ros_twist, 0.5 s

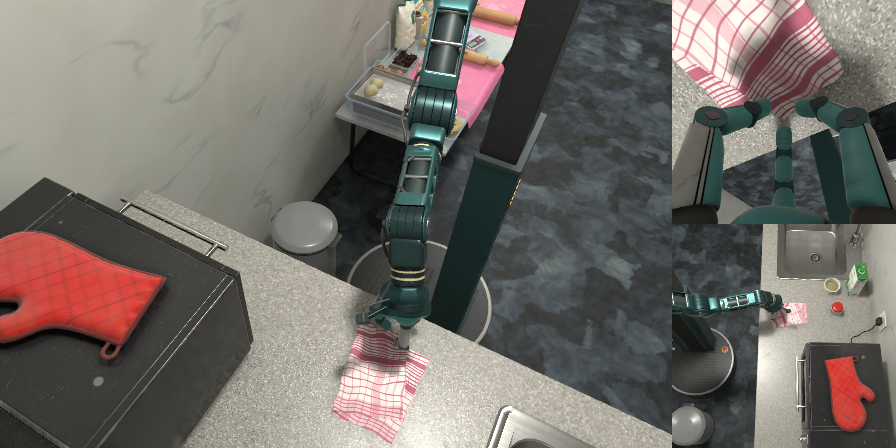R -84 550 951, 0 0 -100, 50 -87 -1, 29, tips 0 -23 152, 19 11 152, -19 11 153. Camera -203 1060 1872, 29 -57 -77, -88 -48 2

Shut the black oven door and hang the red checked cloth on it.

twist: {linear: {x: -0.001, y: -0.002, z: -0.014}, angular: {x: 0.00, y: 0.00, z: 0.00}}
gripper: {position: 0.030}
thumb: {thumb_x: 0.000, thumb_y: 0.000, thumb_z: 0.000}
index: {index_x: 0.000, index_y: 0.000, index_z: 0.000}
middle: {middle_x: 0.000, middle_y: 0.000, middle_z: 0.000}
